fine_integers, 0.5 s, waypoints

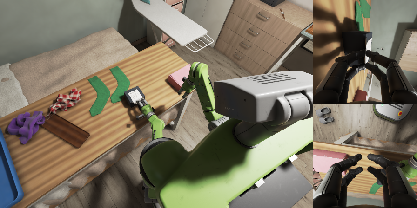R 449 -199 220, 17 0 -98, -33 94 -6, 12, tips 18 -14 147, 18 14 147, -18 14 147, -18 -14 146. L 600 45 78, 97 4 -25, 25 1 97, 0, tips 18 8 145, 18 -4 145, -18 -4 145, -18 7 146. Base. Camera 17 285 1057, 44 -29 -85, -47 -88 5
44882,-19937,22010,-5067,29263,-437,1219,1842,-1415,14710,1842,1404,14658,-1842,1376,14680,-1842,-1393,14632,59988,4504,7818,13707,14305,10978,0,1825,786,14514,1842,-355,14524,-1842,-422,14476,-1842,735,14594,0,0,0

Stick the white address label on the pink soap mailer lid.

44788,-19938,22060,-5066,29258,-437,1244,1842,-1423,14710,1842,1433,14668,-1842,1417,14674,-1842,-1403,14628,55212,4281,13466,13710,14721,11046,0,1825,-306,13957,1842,1314,13604,-1842,1111,13720,-1842,-1191,13568,-5,8,0
